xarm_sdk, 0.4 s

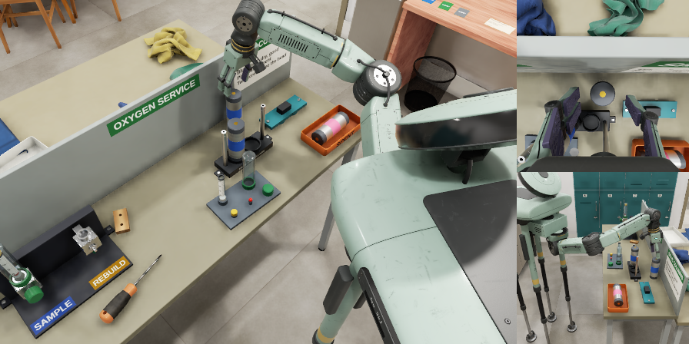R 790 233 185, 19 12 -97, 54 -84 0, 72. Base. Camera -168 407 961, 61 -16 -78, -23 -97 3
arm.set_servo_cartesian([790.5, 233.3, 185.0, -179.9, -13.1, 32.4])
arm.set_gripper_position(509)
base.move(0.0, 0.0, 0.0)

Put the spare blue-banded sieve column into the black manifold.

arm.set_servo_cartesian([796.2, 238.2, 122.8, -179.9, -13.0, 32.4])
